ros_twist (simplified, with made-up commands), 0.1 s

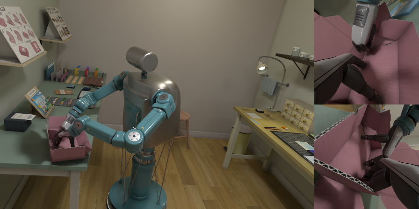R 586 -69 836, 50 -31 -81, 52 86 -1, 0, tips 14 41 124, 21 52 125, 4 52 124. L 578 46 816, 2 -2 -100, -60 80 -2, 95, tips 15 7 125, 21 -104 125, 4 -102 125. Base. Camera 912 1225 1570, -57 -74 -34, -81 56 16

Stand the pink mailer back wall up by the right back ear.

right_twist: {linear: {x: 0.021, y: 0.030, z: -0.026}, angular: {x: 0.16, y: 0.08, z: -0.63}}
right_gripper: {position: 0.000}
right_thumb: {thumb_x: 0.000, thumb_y: 0.000, thumb_z: 0.000}
right_index: {index_x: 0.000, index_y: 0.000, index_z: 0.000}
right_middle: {middle_x: 0.000, middle_y: 0.000, middle_z: 0.000}
left_twist: {linear: {x: 0.001, y: -0.008, z: 0.026}, angular: {x: 0.00, y: 0.00, z: 0.00}}
left_gripper: {position: 0.096}
left_thumb: {thumb_x: -0.006, thumb_y: 0.010, thumb_z: -0.003}
left_index: {index_x: 0.000, index_y: 0.000, index_z: 0.000}
left_middle: {middle_x: 0.002, middle_y: -0.014, middle_z: -0.008}
cmd_vel: {linear: {x: 0.000, y: 0.000}, angular: {z: 0.00}}
